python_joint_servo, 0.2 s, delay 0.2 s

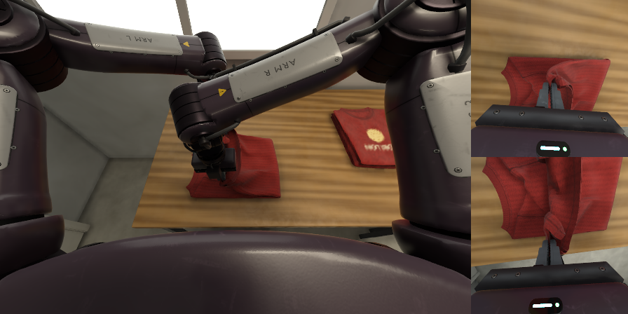R joints 116 -1 -106 108 -71 21 17, 342 47 139, 0 -9 -100, 0 -100 9, 3. L joints 114 15 -121 86 -62 26 -18, 531 46 139, 0 -9 -100, 0 -100 9, 4. Torso joints 696. Base. Head 0 57. Camera 126 1 593, 54 0 -84, 0 -100 0
right.servo_j([2.018, -0.012, -1.858, 1.886, -1.245, 0.362, 0.300])
right.gripper.move(0.003)
left.servo_j([1.991, 0.260, -2.106, 1.498, -1.082, 0.462, -0.316])
left.gripper.move(0.004)
torso.move(0.696)
base.move(0.000, 0.000, 0.000)
head.move(-0.001, 1.001)

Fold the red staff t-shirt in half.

right.servo_j([1.956, -0.156, -1.910, 1.752, -1.236, 0.339, 0.300])
right.gripper.move(0.000)
left.servo_j([1.936, 0.358, -2.139, 1.546, -1.013, 0.392, -0.359])
left.gripper.move(0.006)
